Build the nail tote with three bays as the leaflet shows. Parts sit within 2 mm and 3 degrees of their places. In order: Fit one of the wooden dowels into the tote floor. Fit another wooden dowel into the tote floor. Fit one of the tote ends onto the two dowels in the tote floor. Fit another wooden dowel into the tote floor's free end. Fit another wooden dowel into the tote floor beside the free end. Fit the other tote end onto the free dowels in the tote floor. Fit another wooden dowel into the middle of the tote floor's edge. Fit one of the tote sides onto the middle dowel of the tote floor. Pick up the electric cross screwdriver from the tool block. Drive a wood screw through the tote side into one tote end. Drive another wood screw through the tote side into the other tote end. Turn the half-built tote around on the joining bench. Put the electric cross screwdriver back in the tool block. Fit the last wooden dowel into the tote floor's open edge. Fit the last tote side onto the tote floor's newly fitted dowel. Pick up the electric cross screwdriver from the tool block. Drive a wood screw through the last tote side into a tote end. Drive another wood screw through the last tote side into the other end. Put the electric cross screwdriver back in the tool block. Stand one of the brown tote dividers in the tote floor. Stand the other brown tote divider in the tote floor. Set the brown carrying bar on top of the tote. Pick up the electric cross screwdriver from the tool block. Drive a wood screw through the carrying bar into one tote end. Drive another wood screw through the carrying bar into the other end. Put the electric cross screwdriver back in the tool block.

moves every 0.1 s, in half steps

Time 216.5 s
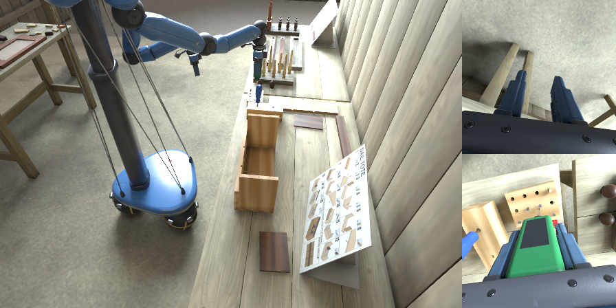C544 R535700621500600500517500598046e470640574 L449719653512599504482499598036e367679630

hold
R500496500
R500494500
R500486500
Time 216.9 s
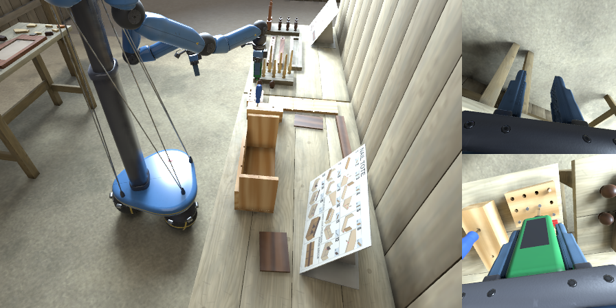C544 R535700621500600500517500598046e470640574 L449719653512599504482499598036e367679630

R499478498
R499472498
R497472500
R498470501
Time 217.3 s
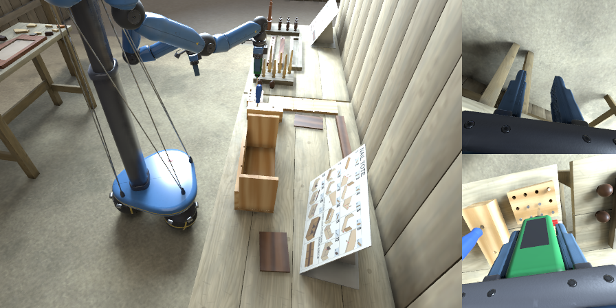C544 R535694621500600500517500598046e470640574 L449719653512599504482499598036e367679630

R500470500
R500464500
R500460500
R499472498
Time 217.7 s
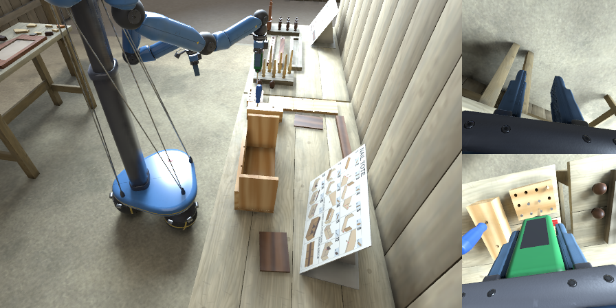C544 R535687621501600500517500598046e470639575 L449719653512599504482499598036e367679630

hold
hold
hold
R497528505
R494558508
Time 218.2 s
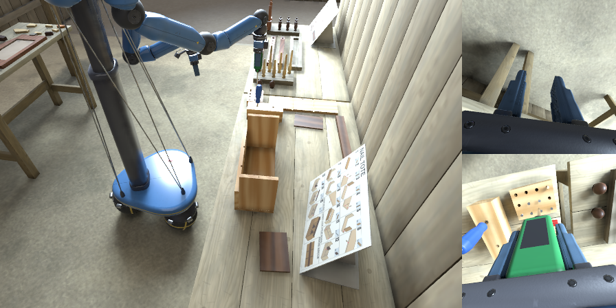C544 R535689621500600500517500598046e470639575 L449719653512599504482499598036e367679630

R494558505
R497540503500500500500
R498526501
R500516500
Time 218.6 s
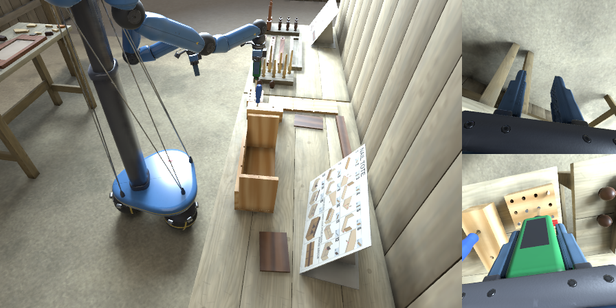C544 R534700622500600500517500598046e469640575 L449719653512599504482499598036e367679630

R500508500
hold
hold
hold
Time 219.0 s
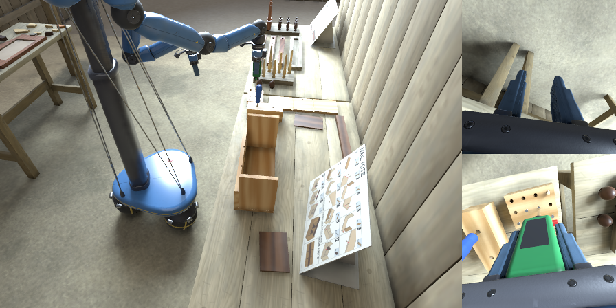C544 R534700622500600500517500598046e470639575 L449719652512599504482499598036e366679630

hold
hold
R499504498
R500500500
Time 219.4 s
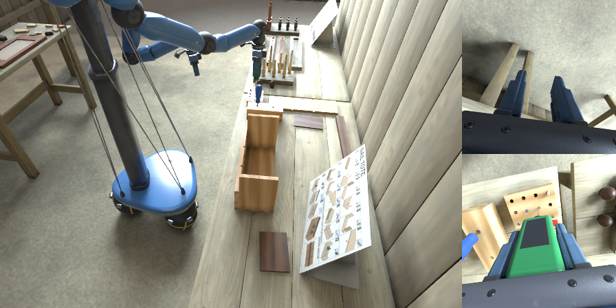C544 R534700622500600500517500598046e469639575 L449719652512599504482499598036e367679630

R500500500
hold
hold
hold
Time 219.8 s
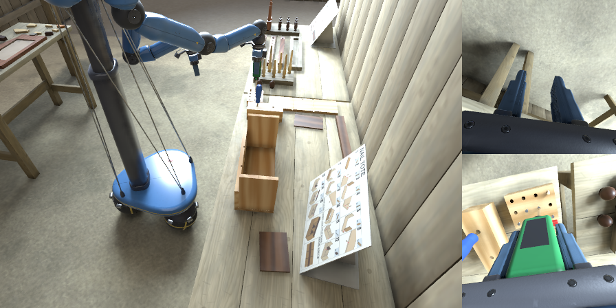C544 R534700622500600500517500598046e469640575 L449719653512599504482499598036e367679630

R500490500
R500478500
R500470500
R500470500
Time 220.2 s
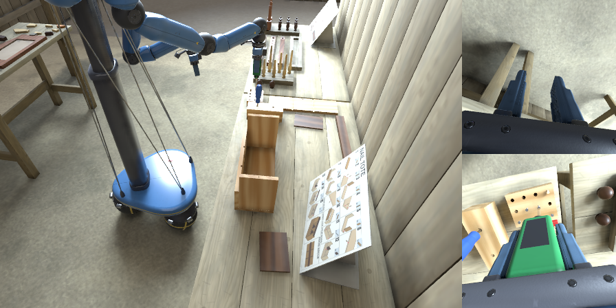C544 R534696622500600500517500598046e469640575 L449719653512599504482499598036e367679630

R500470500
R500468500
R499464498
R500460500
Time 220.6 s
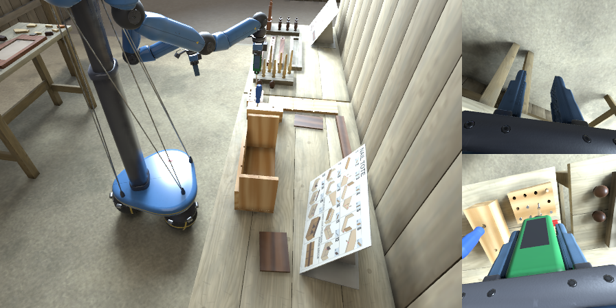C544 R534690622500600500517500598046e470639575 L449719653512599504482499598036e367679630

R500472500
hold
R497498500
hold
R500492500
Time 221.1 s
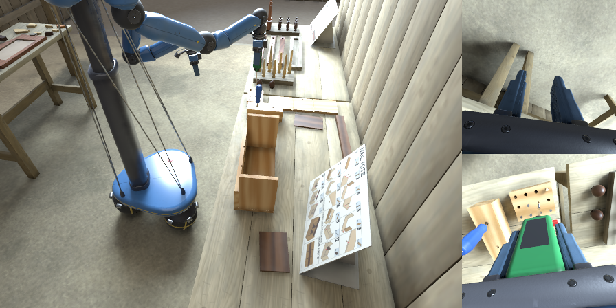C544 R534687622500600500517500598046e470639575 L449719653512599504482499598036e367679630

R500464500
R500432500
R498422501
R497436503504498502500
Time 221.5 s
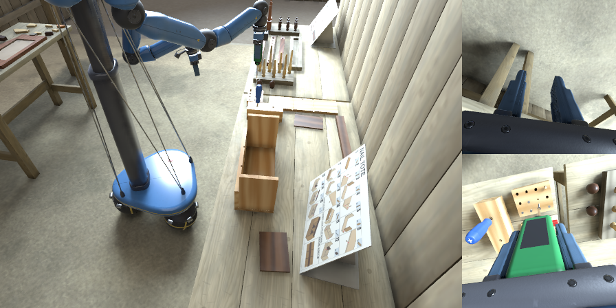C544 R534675622500600500517500598046e471636576 L449719653512599504482499598036e367679630

R492484506515488506500
R486530512528478508500
R473562515542472509500
R463574515552468511500
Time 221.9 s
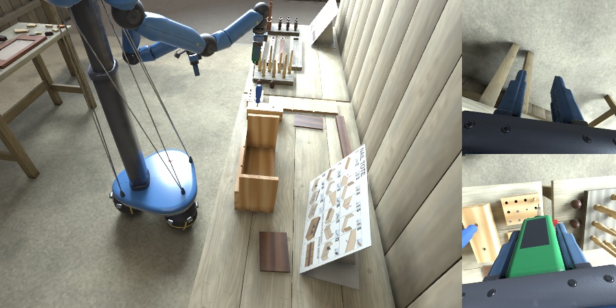C544 R531679625494598519504481598046e470642571 L449719653512599504482499598036e367679630

R452578512559470511500
R443574507562476508500
R433570502562484505500
R428566495565490503500
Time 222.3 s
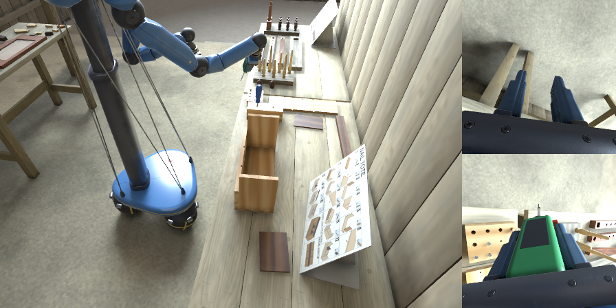C544 R519696627481579558489440579046e460660557 L449719653512599504482499598036e367679630

R423560487567498501500
R421552475565508500500
R424544462561520498500
R426536453557530496500
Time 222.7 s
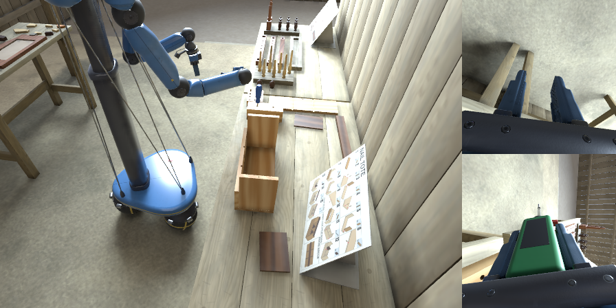C544 R503708622486543589491410542046e436676541 L449719653512599504482499598036e367679630

R431526440551540496500
R436520428546548495500
R440516417536554496500
R442514407526558496500
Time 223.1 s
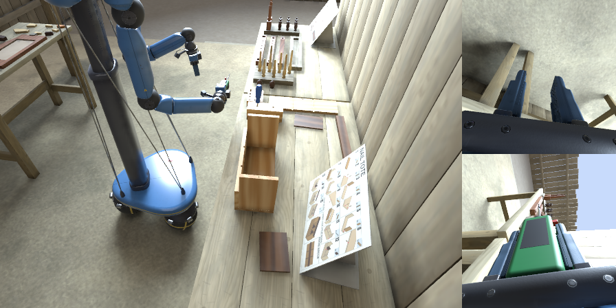C544 R489713606521511597497401512046e403682529 L449719653512599504482499598036e367679630

R444508400517558496500
R449506399512556498500
R456504414506548500500
R468502435501536502500
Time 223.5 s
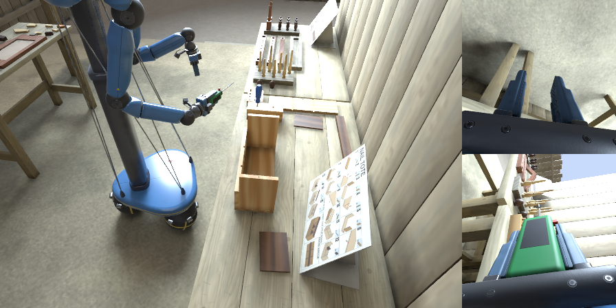C544 R477715585559503581499400504046e374675523 L449719652512599504482499598036e367679630

R484500466500520500500
R496498493500506500500
hold
hold
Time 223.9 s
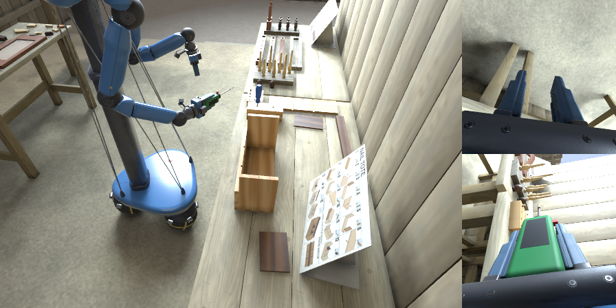C544 R475716580566503575500400505046e369673522 L449719653512599504482499598036e367679630

hold
R500498500
B500500498
B500502490
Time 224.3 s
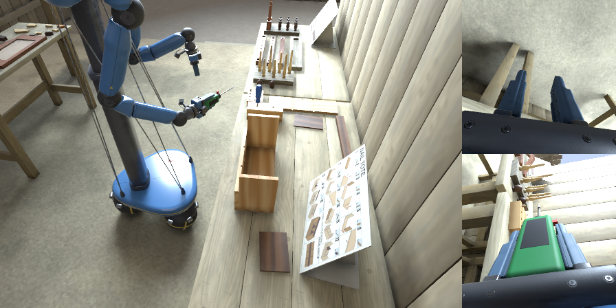C544 R475715580566503575500400505046e369673522 L449719652512599504482499598036e367679630

B501505479
B503509469
B504511460
R500498503 B504513450
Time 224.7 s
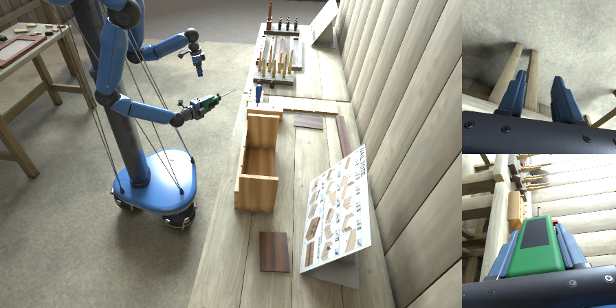C544 R475715575572503569500400505046e365673526 L455719649512599503491498600036e372679634

B505515442
B506517436
B506519430
B506520425
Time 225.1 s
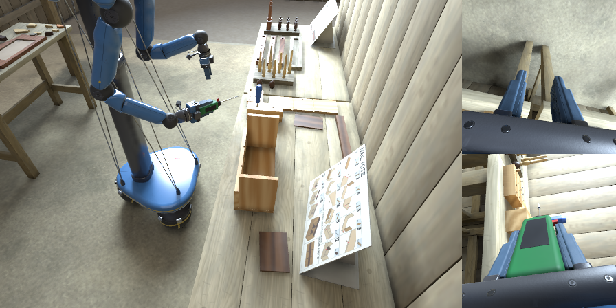C544 R474715564584503554501400505046e356673537 L469719640513599500510498599036e384679642

B507520423
B507520422
B507520422
B507520424
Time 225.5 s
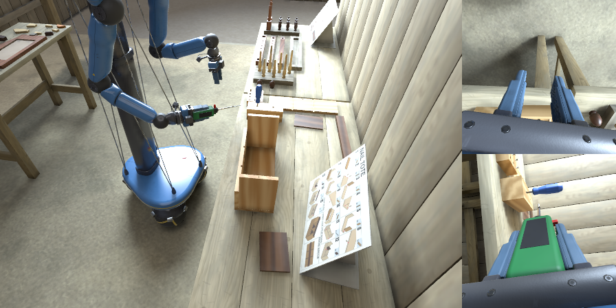C544 R469715551595503532502400504046e348673553 L483719627512599497534499594036e400679648

B507519427
B506518431
B505516437
B504515445
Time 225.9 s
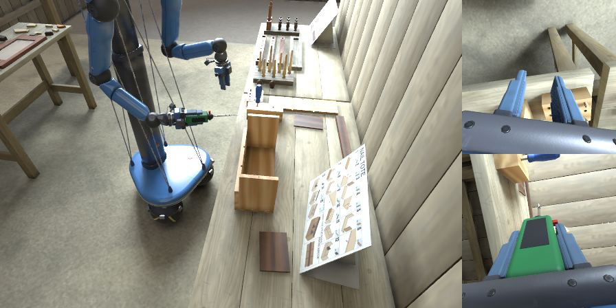C544 R463715540599503512503400504046e345673568 L492719612511599495553499585036e416679650

B504512454
B503510463
B502507472
B501505482
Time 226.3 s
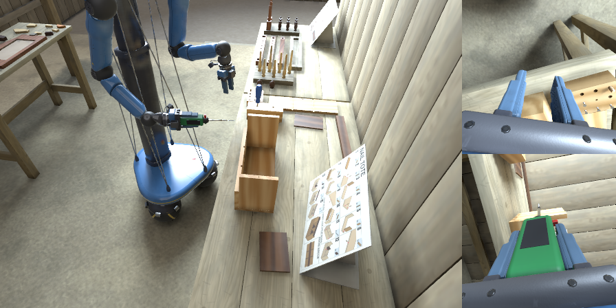C544 R459716535600503500503400503046e345673577 L496719603511599493563499578036e425679650

hold
hold
hold
hold
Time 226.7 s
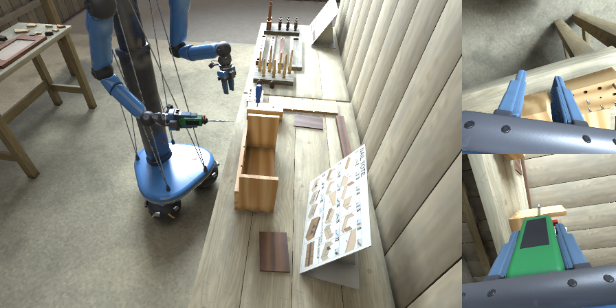C544 R458715535600503498503400503046e345673578 L496719602511599493564499577036e426679650

hold
hold
R498502498 L520492468492490500509
R494506494498502502500 L540484432484480500500
